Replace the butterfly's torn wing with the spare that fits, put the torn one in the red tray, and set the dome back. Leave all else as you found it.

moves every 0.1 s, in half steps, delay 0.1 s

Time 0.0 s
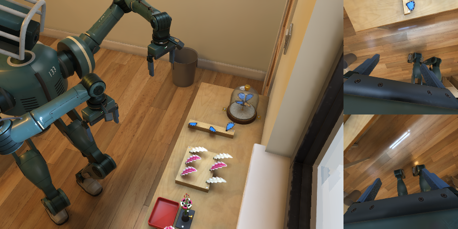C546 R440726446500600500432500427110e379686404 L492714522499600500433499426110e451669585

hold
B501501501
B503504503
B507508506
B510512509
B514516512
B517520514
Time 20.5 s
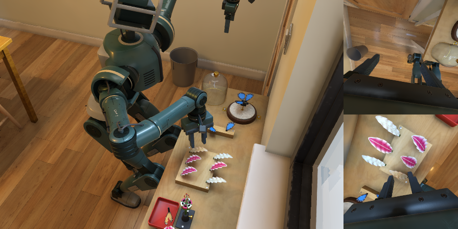C546 R531747452506599488408500460039e472693409 L573714608499600500467500406110e511669649

R554512598517500508500
R553520592516500506500
R546528579512500503500e568506543
R536534564508500503500
R525534547506500503500
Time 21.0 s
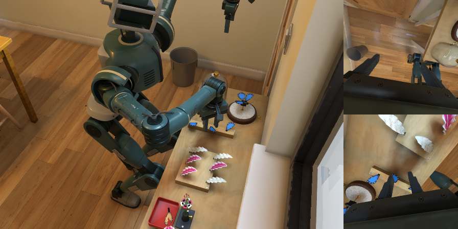C546 R544753475500600499408500460039e493694420 L573714608499600500467499406110e511669649

R519532530
R512522517
R505510507
hold
hold
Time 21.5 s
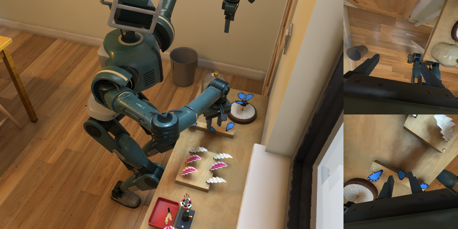C546 R547758480499600501408500460039e498696423 L573714608499600500467499406110e511669649

hold
hold
R498514500
R498530500498498498500
R498536498
R500530500
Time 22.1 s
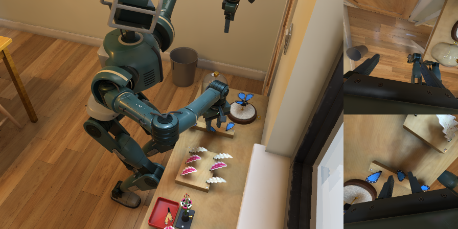C546 R546762480500600500409500460039e498699423 L573714608499600500467499406110e511669649

R500520500
R500514500
hold
hold
hold
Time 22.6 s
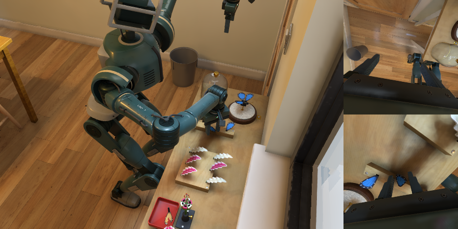C546 R546766479500600500409500460039e498700423 L573714608499600500467499406110e511669649

R500500500500500500484
hold
hold
hold
R500496500
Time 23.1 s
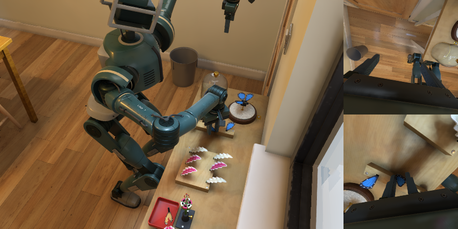C546 R546766479500600500409500460025e498700423 L573714608499600500467499406110e511669649

R500492500
R500484500
R500476500
R500468500
R500460500
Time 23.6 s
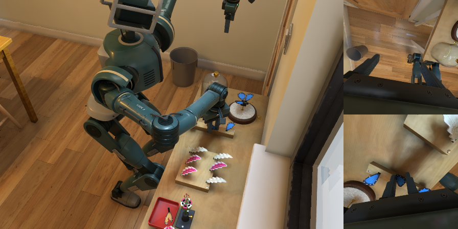C546 R546761479500600500409500460025e497698423 L573714608499600500467499406110e511669649

R500458500
R500462500
R500474500
hold
hold
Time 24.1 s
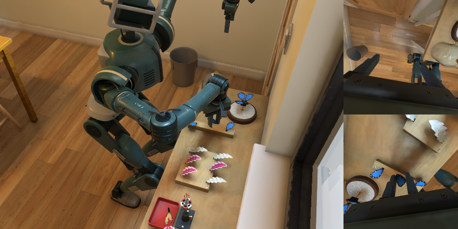C546 R546753479500600500409500460025e497695423 L573714608499600500467499406110e511669649

hold
R522486516
R547470533e536478542
R566456545498500500500
R577452550
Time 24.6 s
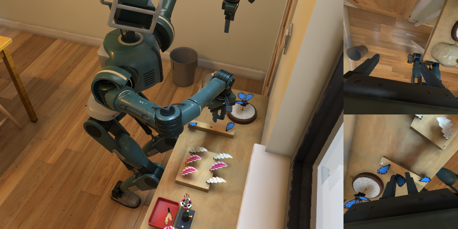C546 R555747485500600499408500460025e503691431 L573714608499600500467499406110e511669649

R581456555498500498500
R583464555496500498500
R577478552
R572490548498500498500
R562504541
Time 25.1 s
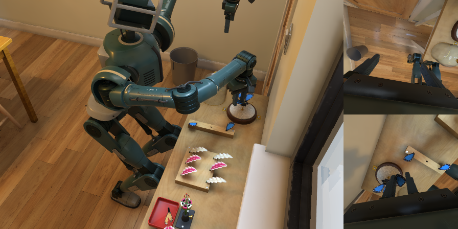C546 R576739499501600497408500460025e516689454 L573714608499600500467500406110e511669649

R553514534498500498500
R538526524
R525532515498500498500
R513530507
R508524503
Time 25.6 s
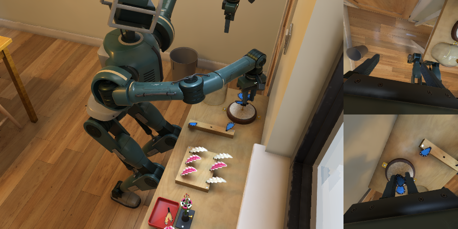C546 R585745505501600496408500460025e521694467 L573714608499600500467499406110e511669649

R502514500
R500504500
hold
hold
R500504502500502498500
R500508502
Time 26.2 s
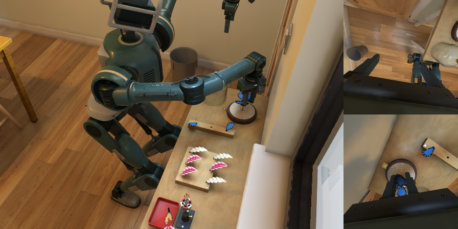C546 R585747505502600496408500460025e521694466 L573714608499600500467499406110e511669649

R500510500
R500510500
R500512500
R500514500
R500516500
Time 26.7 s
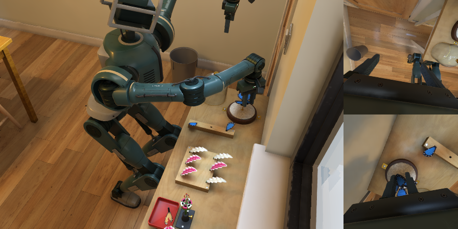C546 R585750505503600496408501461025e521696466 L573714608499600500467499406110e511669649

R500516500
R500512500
R502508500
hold
R500502500
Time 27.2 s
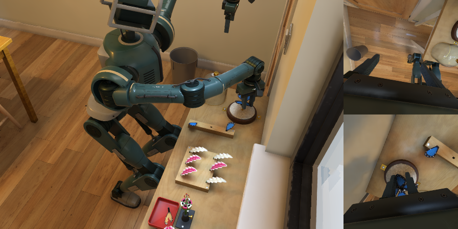C546 R585753505503600496408501461025e521697466 L573714608499600500467499406110e511669649

hold
hold
R500502500500500500511
hold
hold
hold
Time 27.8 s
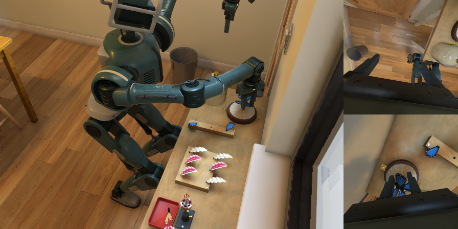C546 R585753505503600496408501461036e521697466 L573714608499600500467499406110e511669649

R500488500
R500470500
R498450502498496498500
R493434505496488498500
R486434517496482498500
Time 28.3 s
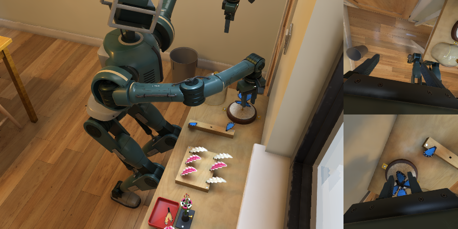C546 R585746505504600495409501459036e521692466 L573714608499600500467499406110e511669649

R475448530494476497500
R466464539492474497500
R461476542490472495500
R464484540492472495500
R464488539492472495500
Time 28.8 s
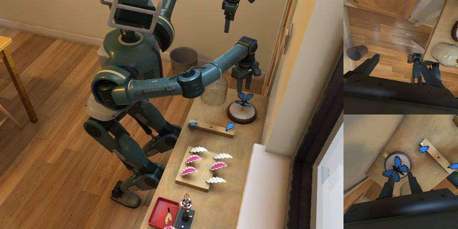C546 R577734514509599490421501439036e519685467 L573714608499600500467499406110e511669649

R466488539494474495500
R466488541494474495500
R466488541495472493500
R466488539495472493500
R466488539495474493500
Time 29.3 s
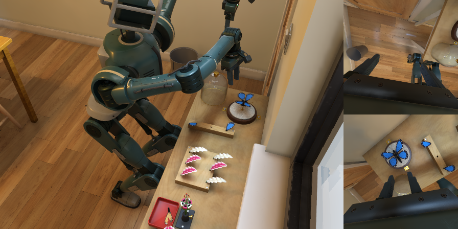C546 R568731525517598488439501421036e518681469 L573714608499600500467499406110e511669649

R465490543495472493500
R461496548495472493500
R459502550497474494500e496484520
R459506548497476494500
R466508541498482496500
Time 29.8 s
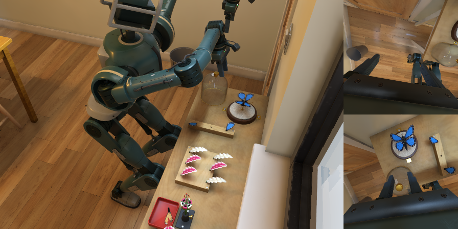C546 R558730537526596489461500408036e517677474 L573714608499600500467499406110e511669649

R477508528498488496500
hold
R498502502
hold
hold
R500516500500500502508
